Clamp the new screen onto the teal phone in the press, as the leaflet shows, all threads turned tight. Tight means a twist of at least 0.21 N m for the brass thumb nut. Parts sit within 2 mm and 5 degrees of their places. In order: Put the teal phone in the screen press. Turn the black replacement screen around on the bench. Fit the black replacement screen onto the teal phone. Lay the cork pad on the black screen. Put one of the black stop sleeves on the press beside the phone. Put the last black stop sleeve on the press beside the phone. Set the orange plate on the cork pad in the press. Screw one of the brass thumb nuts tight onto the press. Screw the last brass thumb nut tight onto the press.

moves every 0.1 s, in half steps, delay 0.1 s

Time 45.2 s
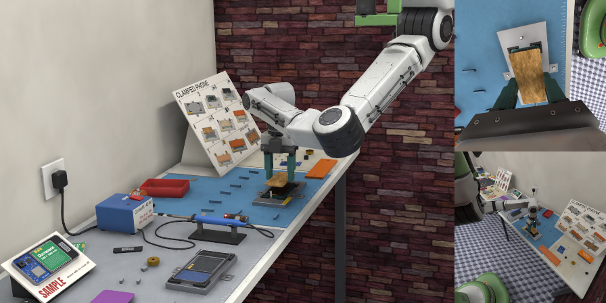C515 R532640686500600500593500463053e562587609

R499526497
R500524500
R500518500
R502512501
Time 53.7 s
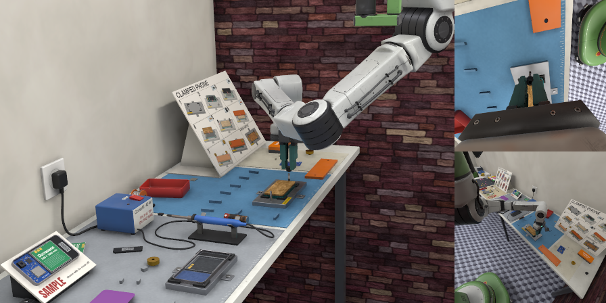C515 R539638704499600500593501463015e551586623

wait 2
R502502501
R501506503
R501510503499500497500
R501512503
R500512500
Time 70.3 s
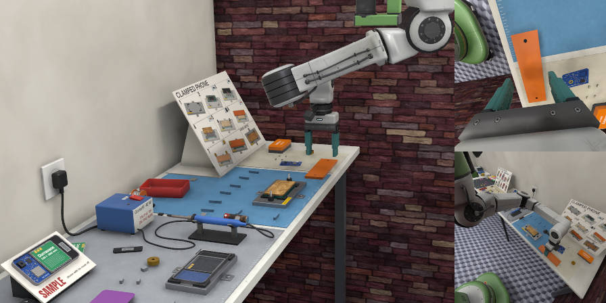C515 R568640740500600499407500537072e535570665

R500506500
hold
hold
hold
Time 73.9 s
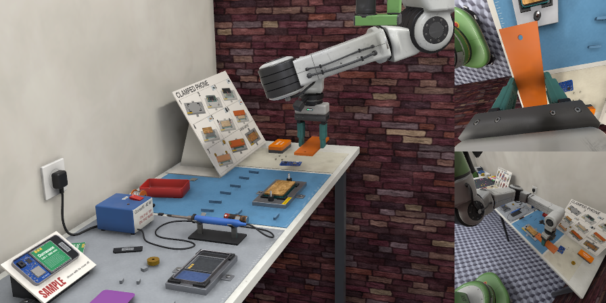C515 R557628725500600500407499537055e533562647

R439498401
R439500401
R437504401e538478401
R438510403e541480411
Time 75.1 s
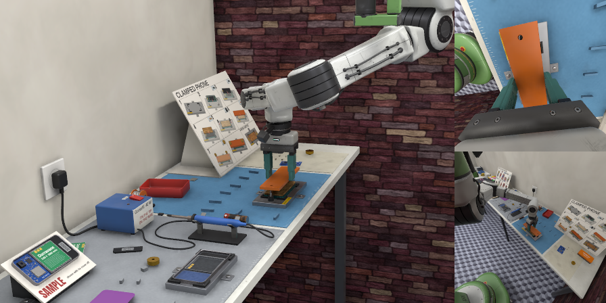C515 R532639685500600500407500536055e548559607

hold
R500500500
R499506502
R499510502500502500500
R499510502
R500510500
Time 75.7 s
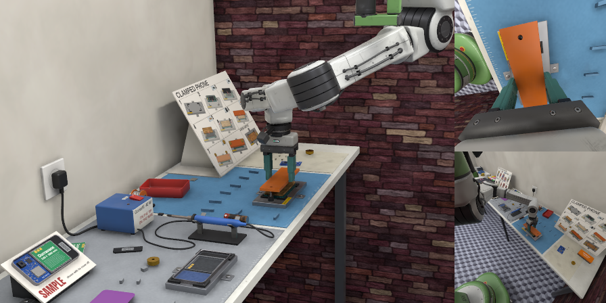C515 R532640686500600500407500537055e547560608

R500510500
R500510500
R500508500
R500508500
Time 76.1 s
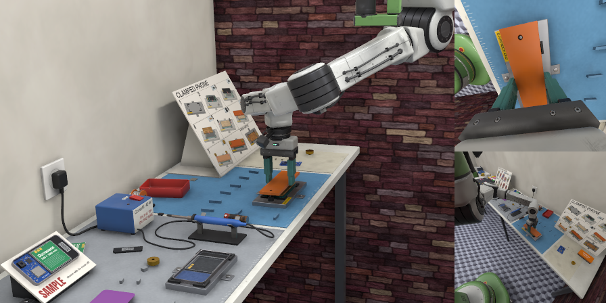C515 R532642686500600500407500537055e548562608

R500510500
R502508501
hold
hold
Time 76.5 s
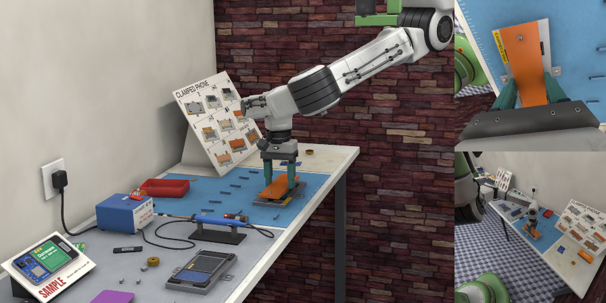C515 R532645686500600500407500537055e548563608

R500500500
hold
R500500500500500500512
hold
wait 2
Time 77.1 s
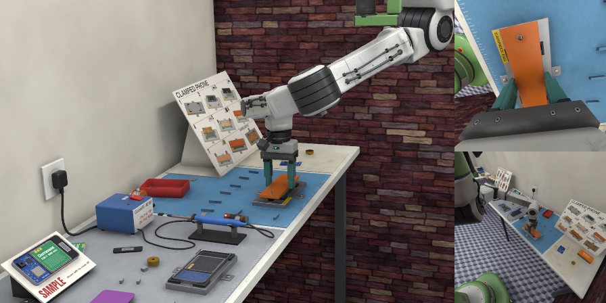C515 R532645686500600500407500537055e548563608

hold
hold
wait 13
R500486500500500500475
R501470503
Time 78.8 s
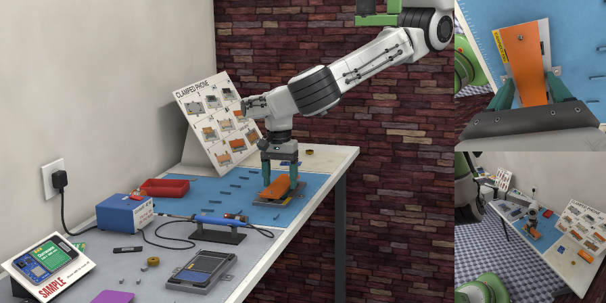C515 R532645686500600500407500537067e548563608

R505444515500494500500
R509428532500486500500e479466515
R516434556500474500500
R523452576500466500500
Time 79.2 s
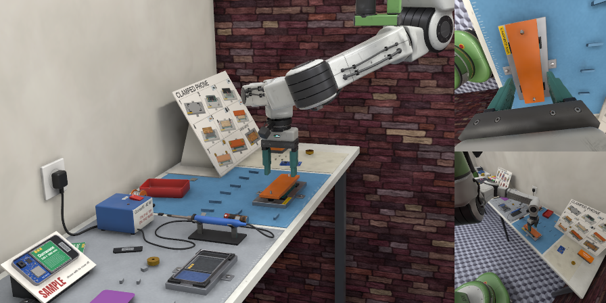C515 R532637688500600500406500534066e546558609

R527474587500462500500
R527490587500460500500
R527498587500460500500
R526500589500460500500e474518589
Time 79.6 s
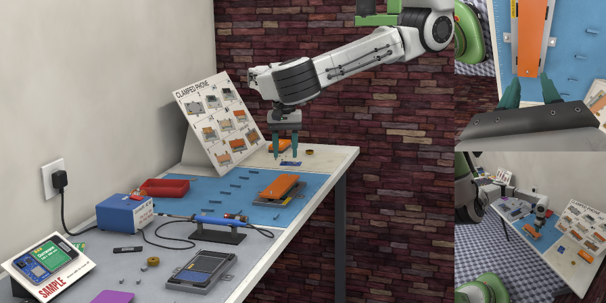C515 R538628706500600500400500507042e539560624

R526500589500460500500
R527500587500460500500
R527500587500460500500
R526500589502460501500
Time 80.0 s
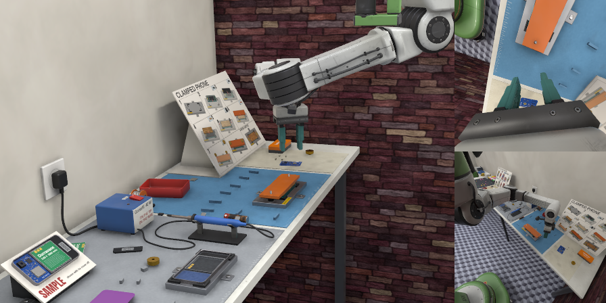C515 R543628724500600500402500479042e534564642

R527498587502462501500e498512590
R527498587500462500500e500506591
R527500587500460500500e506508591
R526500589500460500500e511510589
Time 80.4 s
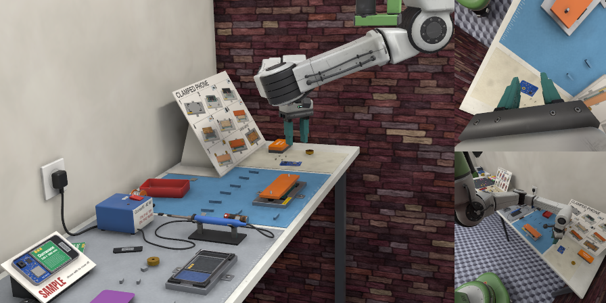C515 R548628740500600500410500456042e534567661

R527500587502460501500e516508589
R527500587502460501500
R525498586502460501500
R525500586500462500500
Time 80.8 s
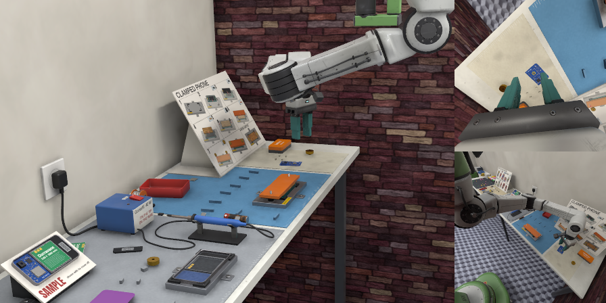C515 R554629758500600500427500432042e537569680

R527508587500462500500
R527518587502462501500e537500584
R523538574502466501500
R517552559501474503500
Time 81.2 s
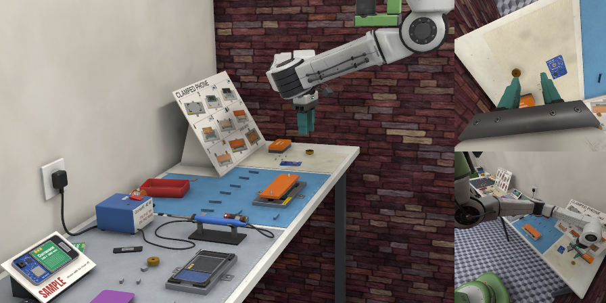C515 R559630776501600499449500414042e544570697

R510554532502484501500
R503538514502494501500
R499520502
hold
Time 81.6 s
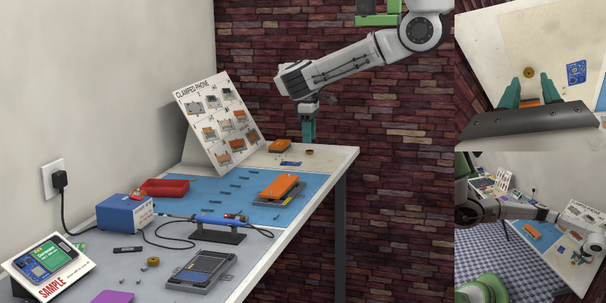C515 R562640786500600500464500407042e550574705

hold
hold
R502508501
R504520502
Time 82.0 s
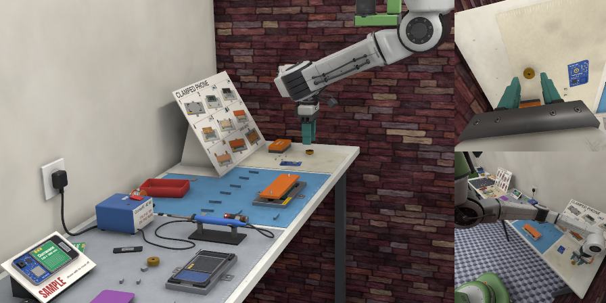C515 R562641787500600500464500407042e550574705

R504534502
R504542502
R502538501
R500524500
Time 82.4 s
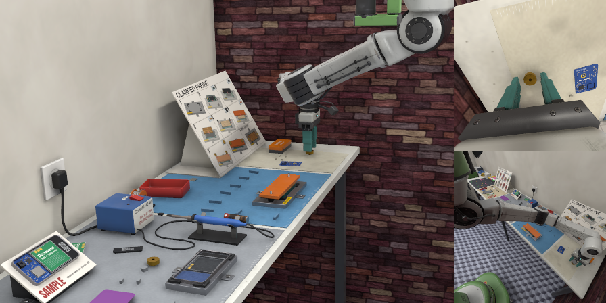C515 R563648787500600500464500407042e552577706

R500510500
hold
R500500500
R500500500500500500460
R500500500500500500460
R500498500500500500460
